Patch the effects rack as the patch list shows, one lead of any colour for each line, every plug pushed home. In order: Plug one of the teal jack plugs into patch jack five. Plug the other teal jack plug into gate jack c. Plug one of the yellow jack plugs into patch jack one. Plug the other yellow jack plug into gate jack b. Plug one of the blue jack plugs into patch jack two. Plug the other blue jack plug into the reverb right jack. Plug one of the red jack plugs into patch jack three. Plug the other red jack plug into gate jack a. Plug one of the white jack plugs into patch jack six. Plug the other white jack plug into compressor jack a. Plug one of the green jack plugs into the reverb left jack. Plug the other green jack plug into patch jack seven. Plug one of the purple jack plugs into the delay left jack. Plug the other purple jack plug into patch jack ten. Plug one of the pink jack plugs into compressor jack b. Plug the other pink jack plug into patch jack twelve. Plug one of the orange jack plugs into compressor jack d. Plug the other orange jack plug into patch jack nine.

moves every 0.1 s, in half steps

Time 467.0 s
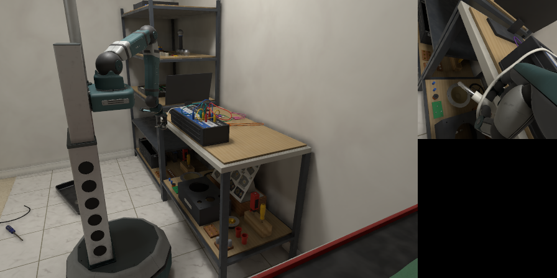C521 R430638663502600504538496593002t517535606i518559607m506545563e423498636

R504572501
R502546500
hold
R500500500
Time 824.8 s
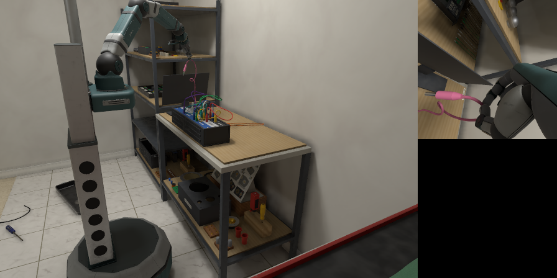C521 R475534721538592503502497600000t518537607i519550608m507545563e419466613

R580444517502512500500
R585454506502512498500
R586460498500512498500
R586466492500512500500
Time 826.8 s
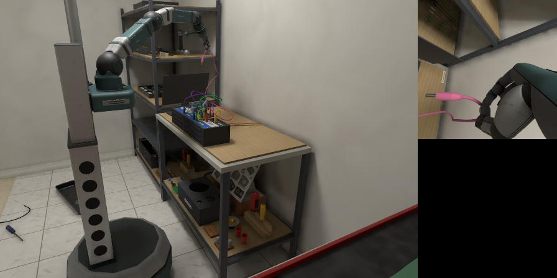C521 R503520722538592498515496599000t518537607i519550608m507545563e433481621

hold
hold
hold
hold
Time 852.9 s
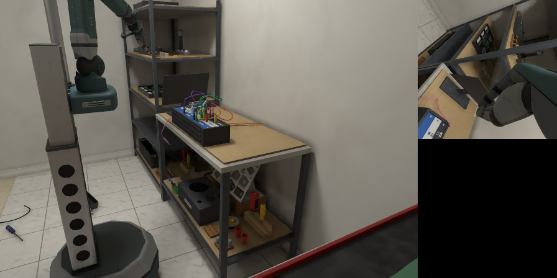C521 R415521667548587513473500596000t514541623i517553625m507543568e375443554

hold
hold
hold
hold
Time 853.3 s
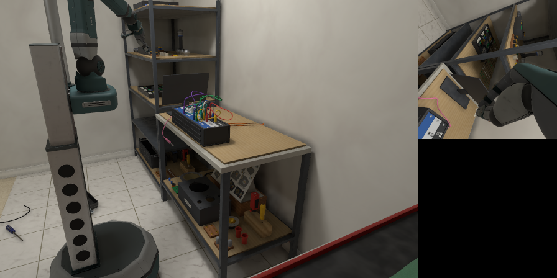C521 R415521667548587513473500596000t514541623i517553625m507543568e375443554

hold
hold
hold
hold
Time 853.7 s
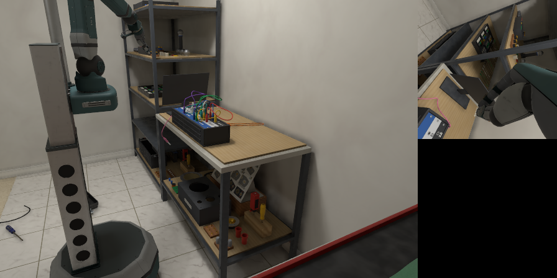C521 R415521667548587513473500596000t514541623i517553625m507543568e375443554

hold
Ri500497499
hold
hold
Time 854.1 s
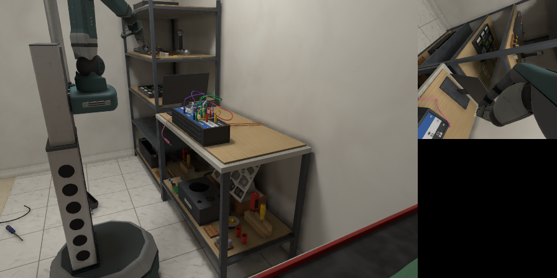C521 R415521667548587513473500596000t514541624i517553625m507543568e375443554

hold
hold
hold
hold
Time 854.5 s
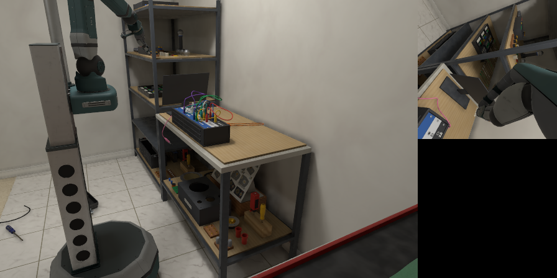C521 R415521667548587513473500596000t514541624i517553625m507543568e375443554

hold
hold
hold
hold
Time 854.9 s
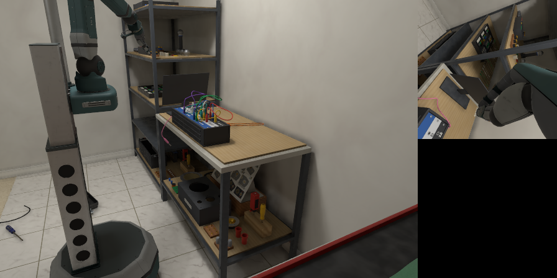C521 R415521667548587513473500596000t514541624i517553625m507543568e375443554

hold
hold
hold
hold
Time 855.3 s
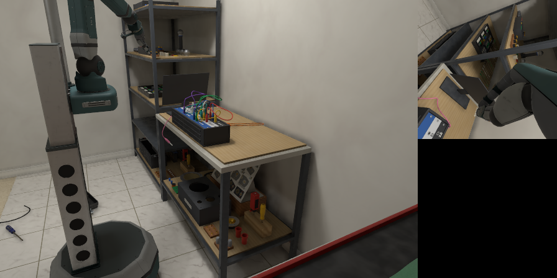C521 R415521667548587513473500596000t514541624i517553625m507543568e375443554

hold
hold
hold
hold
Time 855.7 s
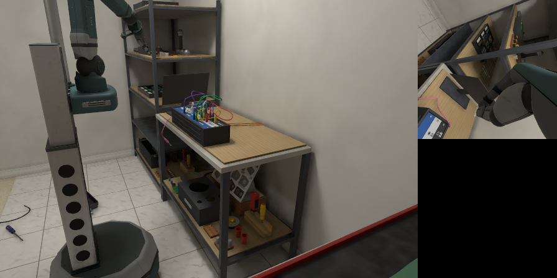C521 R415521667548587513473500596000t514541624i517553625m507543568e375443554

hold
hold
hold
hold
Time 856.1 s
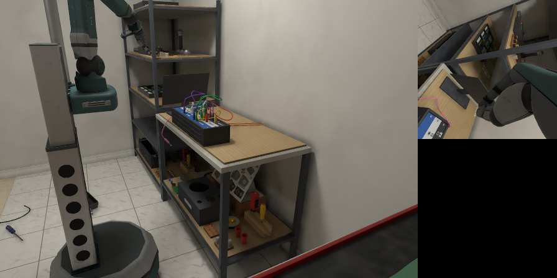C521 R415521667548587513473500596000t514541624i517553625m507543568e375443554

hold
hold
hold
hold
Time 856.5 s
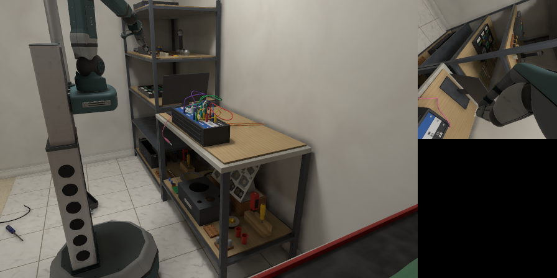C521 R415521667548587513473500596000t514541624i517553625m507543568e375443554

hold
hold
Rt501502499
hold
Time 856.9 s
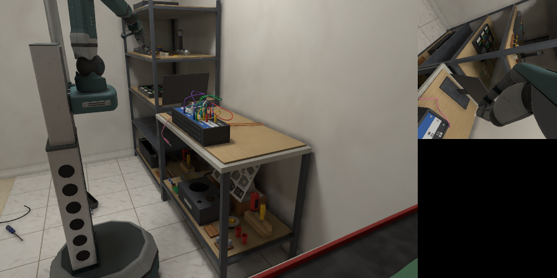C521 R415521667548587513473500596000t514541624i517553625m507543568e375443554

hold
hold
hold
hold
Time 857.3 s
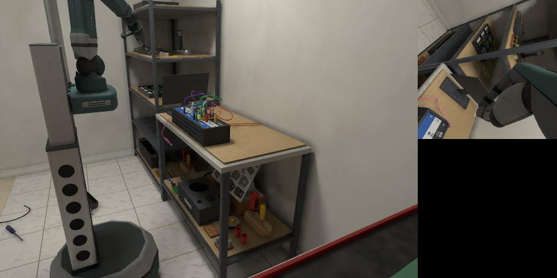C521 R415521667548587513473500596000t514541623i517552625m507543568e375443554

hold
hold
hold
Rt501503499
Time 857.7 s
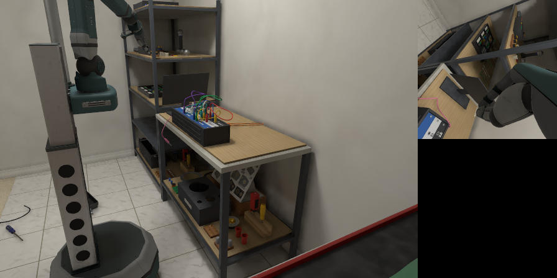C521 R415521667548587513473500596000t514541623i517552625m507543568e375443554

hold
hold
hold
hold
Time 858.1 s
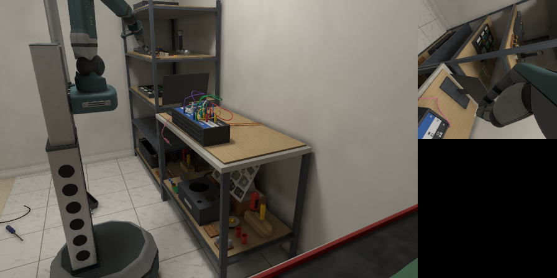C521 R415521667548587513473500596000t515541623i517552625m507543568e375443554

hold
hold
hold
hold
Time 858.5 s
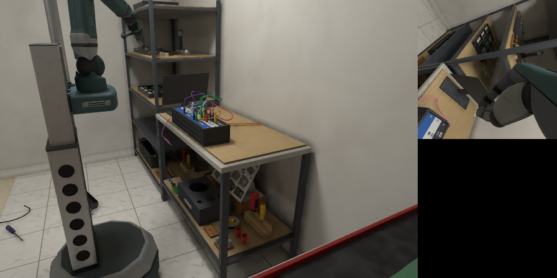C521 R415521667548587513473500596000t515541623i517552625m507543568e375443554

hold
hold
hold
hold
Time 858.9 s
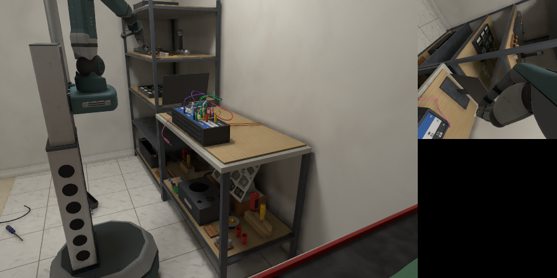C521 R415521667548587513473500596000t515541623i517552625m507543568e375443554

R499546506499494496500
R498592510498490491500t501500500i500501500m500500501
R499618514496488491500t500492501i499508501m500500504
R499618514496486489500t500486501i498514501m499500506
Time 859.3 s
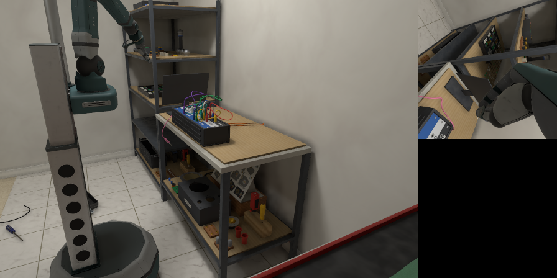C521 R415536669551585515468503595000t515539624i517554625m507543569e378444562

R497616514496486489500t500487500i498513500
R495616513496486489500i499509500m500500502
R497618514496486489500t500497500m500500501
R497618514496486489500
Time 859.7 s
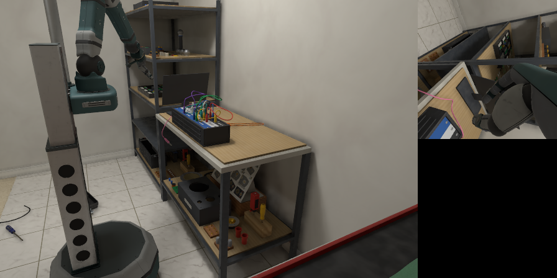C521 R415560672556581517459509591013t515527624i515567626m506543574e383448580

R497616514496486489500
R497616512497484487500
R497618512495482485500
R497618512495482485500
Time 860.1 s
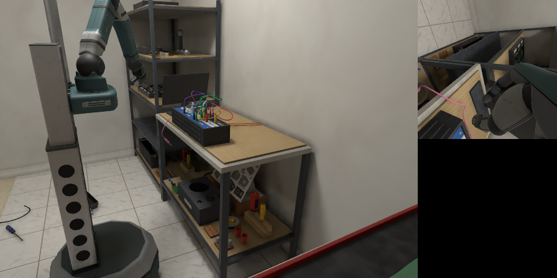C521 R415584674561576521451516586014t515527624i515567626m506543574e388459601

R497616512493480484500
R497616512494478482500
R500616510494476480500
R500616510494476478500
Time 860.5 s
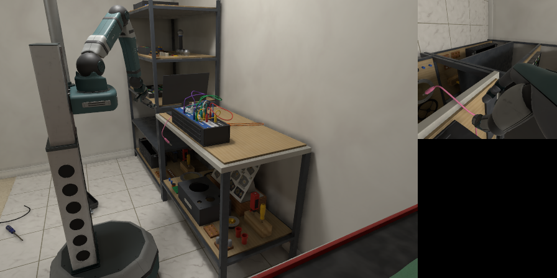C521 R415608677567569528441526576014t515527624i515567626m506543574e393476619

R500616510494476478500
R500616510492476478500
R500614508492476478500
R500614508492476478500
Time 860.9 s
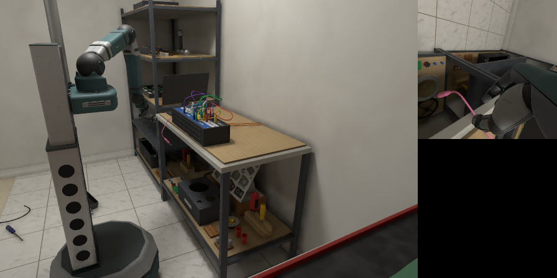C521 R416628679571561535435538566014t515527624i515567626m506543574e395498631

R502614509492474478500
R504612509493474476500t501501500
R507608508493472476500
R509602506491472474500
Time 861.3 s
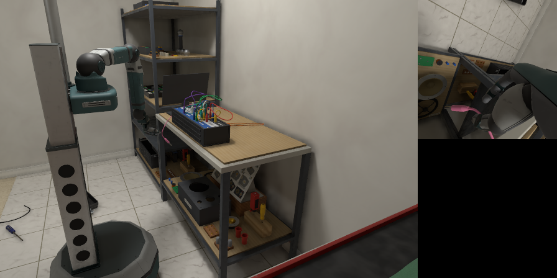C521 R417654682573550547432554549013t515527624i515567626m506543574e396522636

R509596504491472474500
R510584502491474476500
R506554501495484485500
hold
